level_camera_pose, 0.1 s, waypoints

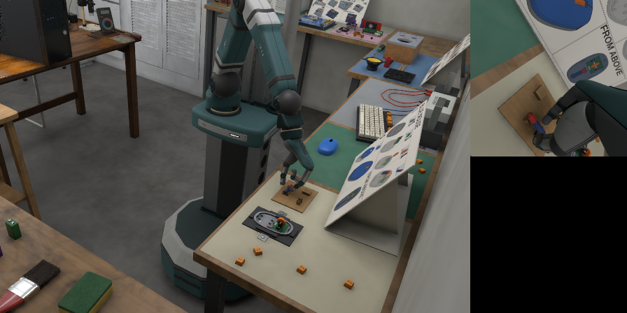R 216 686 947, -35 92 -18, 83 21 -52, 9, tips 15 30 124, 15 63 126, 6 44 74. Base. Camera 720, 5 54 84, 100 -8 0
R554672487465592482583521448009t500500500i500500500m500500500 B500500500

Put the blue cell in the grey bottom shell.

R555674487466592481583520448007t501502500
